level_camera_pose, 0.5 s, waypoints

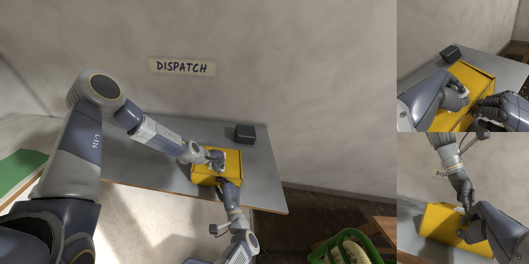R 85 613 322, -34 60 73, 18 -72 67, 3, tips 16 34 124, 16 60 126, 6 43 74, -10 40 66, -21 39 60. L 104 571 374, 30 94 -16, -57 5 -82, 4, tips 15 -34 125, 15 -61 126, 7 -44 72, -10 -40 65, -21 -40 58. Base. Head 10 42. Camera 687, 0 67 74, 100 0 0
R521653331466560573518428567003t500500500i500500500m500500500r500500500l500500500 L526643344530594484443505418004t500500500i500500500m500500500r500500500l500500500 B500500500 E500500

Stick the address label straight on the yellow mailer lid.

R521653331466560572518428567003i500499500r500500499 L526644342530594483443503418003t499501500i501505499m500500501r500500501l500501501
